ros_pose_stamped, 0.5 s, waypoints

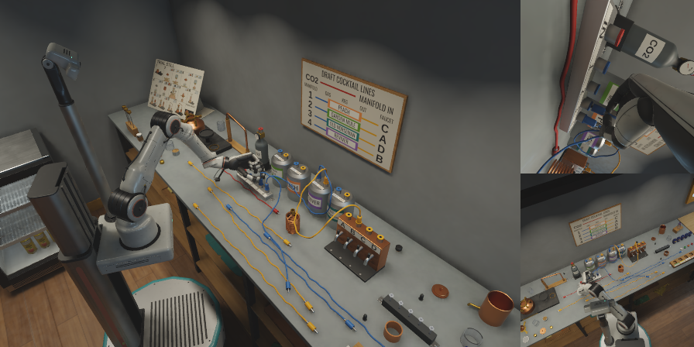R 658 299 894, 60 -76 -26, 78 63 -4, 0, tips 24 54 153, 26 78 156, 9 62 95, -14 58 85, -30 57 76. Base. Camera 394 -1117 2029, 14 78 -61, 97 -22 -6
pose: {position: {x: 0.6584, y: 0.2990, z: 0.8937}, orientation: {x: 0.330, y: 0.721, z: -0.277, w: 0.543}}
gripper: {position: 0.0000}
thumb: {thumb_x: 0.0240, thumb_y: 0.0545, thumb_z: 0.1534}
index: {index_x: 0.0262, index_y: 0.0782, index_z: 0.1556}
middle: {middle_x: 0.0090, middle_y: 0.0616, middle_z: 0.0945}
ring: {ring_x: -0.0140, ring_y: 0.0577, ring_z: 0.0849}
little: {little_x: -0.0304, little_y: 0.0574, little_z: 0.0764}
base: {forward: 0.0000, left: 0.0000, turn_left: 0.000}

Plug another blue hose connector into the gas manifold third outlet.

pose: {position: {x: 0.6575, y: 0.2981, z: 0.8856}, orientation: {x: 0.330, y: 0.721, z: -0.277, w: 0.543}}
gripper: {position: 0.0001}
thumb: {thumb_x: 0.0250, thumb_y: 0.0568, thumb_z: 0.1528}
index: {index_x: 0.0270, index_y: 0.0747, index_z: 0.1545}
middle: {middle_x: 0.0091, middle_y: 0.0633, middle_z: 0.0894}
ring: {ring_x: -0.0144, ring_y: 0.0597, ring_z: 0.0798}
little: {little_x: -0.0306, little_y: 0.0589, little_z: 0.0723}
base: {forward: 0.0000, left: -0.0001, turn_left: 0.000}
